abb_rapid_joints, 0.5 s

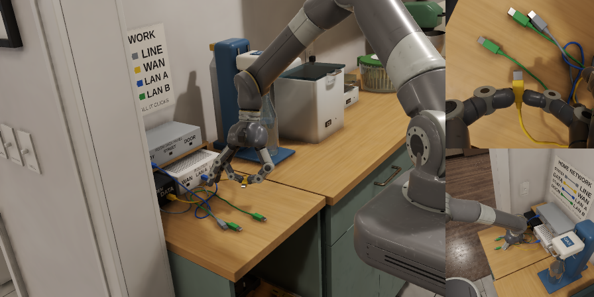R joints 35 46 32 95 -24 60 -50, 612 -35 74, -8 30 -95, 88 47 8, 9, tips 0 -19 157, 30 94 176, 0 14 160, -30 94 176. Torso joints 846. Base. Camera -203 773 662, 68 -62 -38, -70 -71 -10
MoveAbsJ [34.9,46.2,31.9,95.0,-23.5,60.3,-49.8], vmax, fine, tool0;
g_MoveTo 8.9;
Set_thumb [0.0,-18.6,157.2];
Set_index [30.3,94.3,175.9];
Set_middle [0.0,13.6,159.6];
Set_ring [-30.3,94.5,176.2];
Set_torso [845.8];
Set_base [0.0,0.0,0.0];

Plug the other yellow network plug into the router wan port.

MoveAbsJ [32.4,44.1,28.5,97.4,-15.0,50.2,-30.5], vmax, fine, tool0;
g_MoveTo 0.0;
Set_thumb [0.0,-7.6,151.1];
Set_index [30.3,95.2,175.8];
Set_middle [0.0,-4.5,149.5];
Set_ring [-30.3,95.0,176.3];
Set_base [0.2,0.0,0.0];
